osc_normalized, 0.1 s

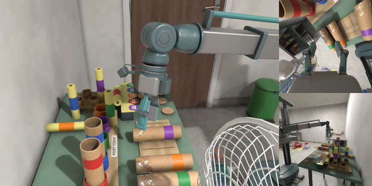R 854 231 212, 13 21 -97, -53 -82 -24, 59. Base. Camera 923 723 599, -8 -85 -51, -100 9 0

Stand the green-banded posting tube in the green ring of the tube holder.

[-0.077, 0.031, -0.045, -0.047, -0.081, 0.051, -0.23, 0.000, 0.000, 0.000]
